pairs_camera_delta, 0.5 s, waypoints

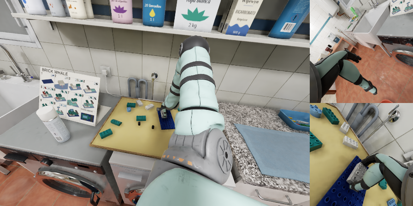R 60 71 791, -7 78 62, -12 -62 78, 59, tips 13 5 104, 20 76 105, 6 76 105. L -546 245 170, -7 79 61, 91 30 -28, 81, tips 13 10 103, 18 -89 104, 3 -90 105. Base. Head -66 36. Camera 1431, 7 -79 -61

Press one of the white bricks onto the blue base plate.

R: position x=-1 y=+9 z=+4 rotation rx=+0.0 ry=+0.0 rz=-0.1 grip=-14 thumb thumb_x=+0 thumb_y=+15 thumb_z=+0 index index_x=-1 index_y=-7 index_z=+0 middle middle_x=+0 middle_y=-8 middle_z=-1 | L: position x=-1 y=+1 z=+1 rotation rx=+0.1 ry=+0.0 rz=+0.0 | base forward=+0 left=+0 turn_left=+0.0 | head pan=+0.2 tilt=+0.0
